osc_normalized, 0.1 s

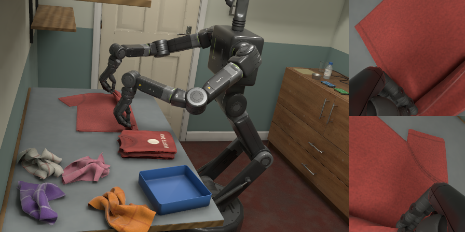R 581 -175 62, -38 1 -92, 92 -1 -38, 0, tips 15 39 122, 21 47 125, 5 47 125, -12 47 122, -27 49 109. L 527 170 40, -50 0 -86, -86 1 50, 0, tips 12 -50 122, 21 -46 124, 2 -52 126, -12 -47 122, -28 -49 109. Base. Camera 777 1721 784, -26 -88 -40, -96 23 13

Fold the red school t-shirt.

[0.026, -0.001, -0.013, 0.006, -0.020, 0.000, 1.00, 0.000, 0.000, 0.000, 0.000, 0.000, 0.000, 0.000, 0.000, 0.000, 0.000, 0.000, 0.000, 0.000, 0.000, 0.000, 0.015, 0.005, -0.005, 0.000, 0.000, 0.000, 1.00, 0.000, 0.000, 0.000, 0.000, 0.000, 0.000, 0.000, 0.000, 0.000, 0.000, 0.000, 0.000, 0.000, 0.000, 0.000, 0.000, 0.000, 0.000]
